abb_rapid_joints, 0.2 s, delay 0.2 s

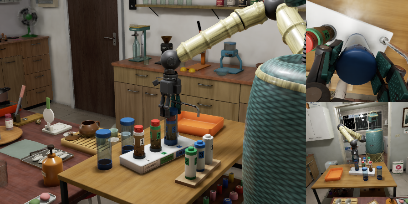R joints 129 28 43 104 120 61 46, 737 -120 1082, 1 0 -100, 14 -99 0, 60. Torso joints 711. Base. Camera -453 936 1616, 74 -60 -29, -63 -78 -1
MoveAbsJ [128.7,28.1,43.3,104.0,120.4,60.6,45.8], vmax, fine, tool0;
g_MoveTo 60.0;
Set_torso [710.9];
Set_base [0.0,0.0,0.0];

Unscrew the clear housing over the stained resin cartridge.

MoveAbsJ [123.9,32.3,50.6,104.3,114.8,66.5,-1.2], vmax, fine, tool0;
g_MoveTo 50.4;
Set_torso [711.8];
Set_base [-0.1,0.0,0.0];
